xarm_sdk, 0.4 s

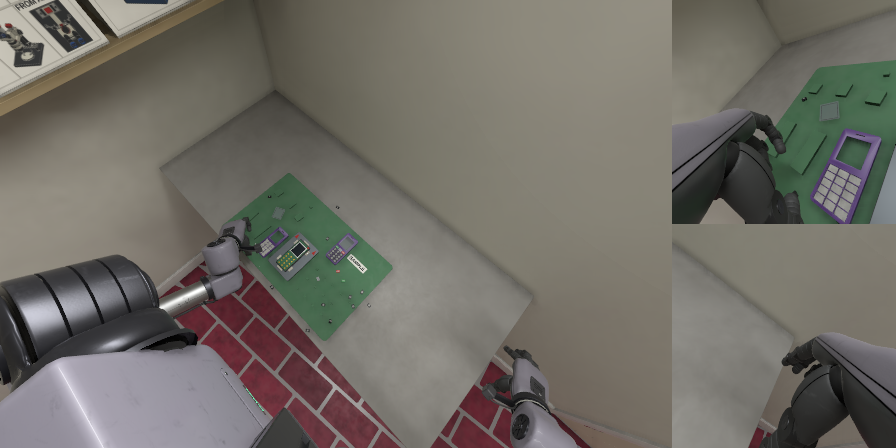R 428 -319 131, 0 0 -100, 100 0 0, 96, tips 15 -12 123, 26 105 124, 5 106 125, -16 106 122, -40 102 103. L 201 443 68, 4 -2 -100, -51 -86 0, 30, tips 15 -16 109, 24 -77 111, 5 -44 74, -11 -40 66, -27 -38 59. Base. Head 45 68. Camera 201 40 889, 27 27 -92, 70 -71 0
right.set_servo_cartesian([428.2, -319.0, 130.7, -179.8, 0.0, 90.0])
right.set_gripper_position(850)
right.move_thumb(15.0, -12.0, 123.1)
right.move_index(25.9, 105.5, 124.4)
right.move_middle(5.0, 106.2, 125.3)
right.move_ring(-16.1, 106.2, 121.7)
right.move_little(-39.7, 102.0, 103.2)
left.set_servo_cartesian([201.2, 442.7, 67.6, -179.8, -2.7, -30.7])
left.set_gripper_position(263)
left.move_thumb(15.4, -15.7, 109.5)
left.move_index(23.6, -77.1, 110.5)
left.move_middle(5.0, -43.8, 74.3)
left.move_ring(-11.3, -40.0, 65.7)
left.move_little(-27.0, -37.6, 59.2)
base.move(0.0, 0.0, 0.0)
head.move(44.5, 67.6)

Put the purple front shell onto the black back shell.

right.set_servo_cartesian([428.3, -318.9, 130.8, -179.8, 0.1, 89.9])
right.move_thumb(15.0, -11.9, 123.1)
right.move_index(25.9, 105.4, 124.4)
right.move_ring(-16.1, 106.2, 121.8)
left.set_servo_cartesian([218.9, 430.4, 70.0, -180.2, -3.1, -61.3])
left.set_gripper_position(285)
left.move_thumb(15.3, -13.5, 110.1)
left.move_index(23.6, -78.7, 111.5)
left.move_middle(5.0, -43.8, 73.9)
left.move_ring(-11.4, -39.7, 65.5)
left.move_little(-27.1, -37.4, 59.1)
base.move(0.0, 0.2, 0.0)
